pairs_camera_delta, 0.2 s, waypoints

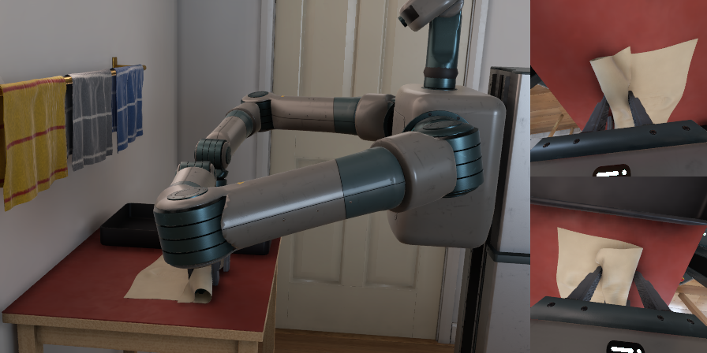R -133 206 1394, -5 99 9, 99 6 -10, 76. L -135 222 1310, 0 84 55, -99 -6 10, 41. Base. Camera 539, 3 -97 -23

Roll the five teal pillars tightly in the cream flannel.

R: position x=+6 y=+1 z=-1 rotation rx=+0.0 ry=+0.3 rz=+0.2 grip=-4 | L: position x=+0 y=+0 z=+0 | base forward=+0 left=+0 turn_left=+0.0
